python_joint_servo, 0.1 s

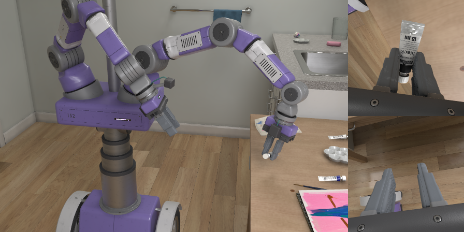R joints -52 58 -6 87 35 30 110, 347 324 190, -5 57 -82, 100 1 -6, 34. L joints 70 43 6 68 -6 64 -97, 245 633 75, 3 -24 -97, 54 82 -19, 22. Torso joints 196. Camera 1357 522 667, -90 -17 -39, -19 98 0
right.servo_j([-0.902, 1.010, -0.099, 1.525, 0.615, 0.528, 1.922])
right.gripper.move(0.034)
left.servo_j([1.228, 0.743, 0.105, 1.180, -0.099, 1.113, -1.691])
left.gripper.move(0.022)
torso.move(0.196)

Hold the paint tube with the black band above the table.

right.servo_j([-0.907, 1.117, -0.015, 1.452, 0.812, 0.423, 2.095])
left.servo_j([1.250, 0.739, 0.181, 1.184, -0.122, 1.176, -1.932])
left.gripper.move(0.019)
